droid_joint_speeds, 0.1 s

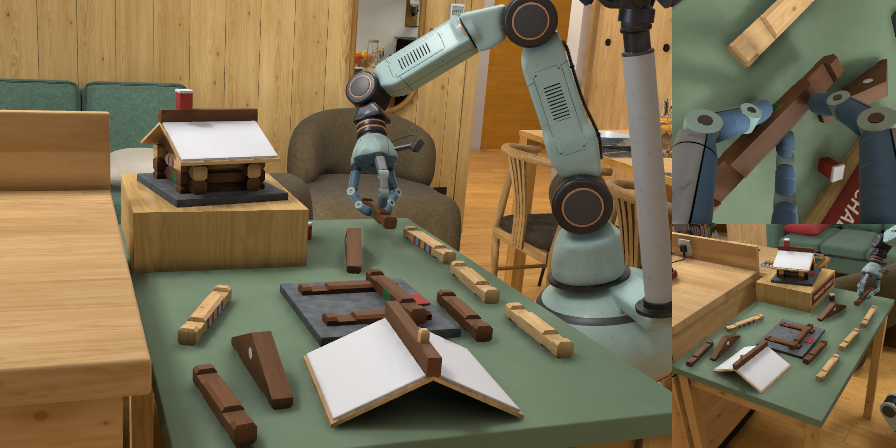R joints 17 3 109 40 75 -69, 408 33 57, -4 59 -80, 84 46 30, 32, tips 0 -20 146, 28 16 147, -17 11 146. Torso joints 14. Base. Camera 700 1597 426, -13 -96 -25, -99 12 6

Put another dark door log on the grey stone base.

[-0.10, -0.10, -0.37, -0.09, 0.36, 0.34, 0.87, 0.000, 0.000, 0.000, 0.000, 0.000, 0.000, 0.000, 0.000, 0.000, 0.000, 0.000, 0.000, 0.00]
